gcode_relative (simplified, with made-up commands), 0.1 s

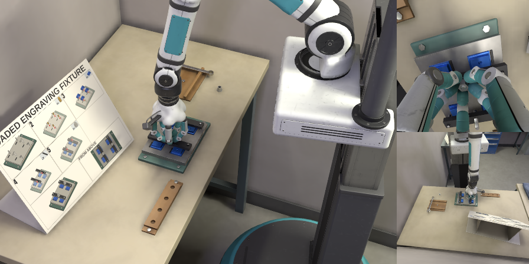R 470 28 63, 0 -1 -100, 16 -99 1, 16, tips 0 -16 147, 16 -5 146, 9 13 147, -10 13 147, -15 -5 147. Base. Camera 157 1304 1364, 13 -70 -70, -98 -18 1

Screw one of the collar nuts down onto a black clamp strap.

G91 G1 X0.0 Y0.0 Z0.0 A0.0 B0.0 C-2.0 S12.2
M100 (thumb) 0.0 1.7 -1.4
M100 (index) -1.5 0.5 -1.8
M100 (middle) -1.1 -1.1 -1.8
M100 (ring) 1.2 -1.0 -1.8
M100 (little) 2.3 0.6 -1.5
